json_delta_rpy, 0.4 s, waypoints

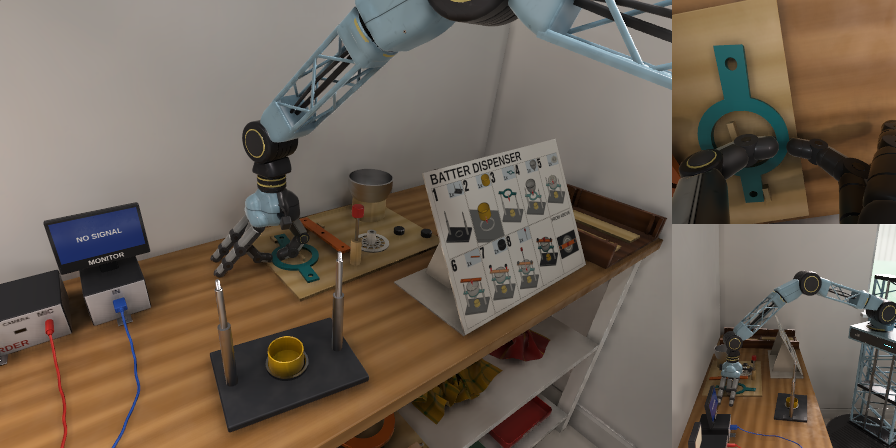R 871 -261 12, 2 2 -100, 73 68 3, 9, tips 0 -19 157, 30 123 159, 0 13 160, -30 123 159. Camera 465 406 520, 32 -82 -47, -93 -37 2

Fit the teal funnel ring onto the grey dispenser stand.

{"arm": {"position": {"x": 0.0, "y": -0.2, "z": 31.3}, "grip": 0.00, "thumb": {"thumb_x": 0.0, "thumb_y": 4.5, "thumb_z": -1.5}, "index": {"index_x": 0.0, "index_y": -8.9, "index_z": 6.4}, "middle": {"middle_x": 0.0, "middle_y": -5.6, "middle_z": -2.2}, "ring": {"ring_x": 0.0, "ring_y": -8.9, "ring_z": 6.4}}}
